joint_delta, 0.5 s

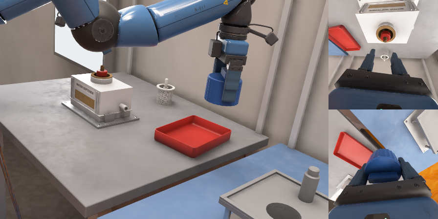R joints 6 26 87 0 -113 -166, 579 -272 218, 0 0 -100, -35 -94 0, 83. L joints -12 -12 131 -6 -91 10, 438 160 219, 47 0 -88, 1 100 0, 46. Torso joints 845. Base. Camera 40 -906 461, 49 80 -35, 87 -48 12

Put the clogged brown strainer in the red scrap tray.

R503503496501501502487 L500500500500500500500 B500500500
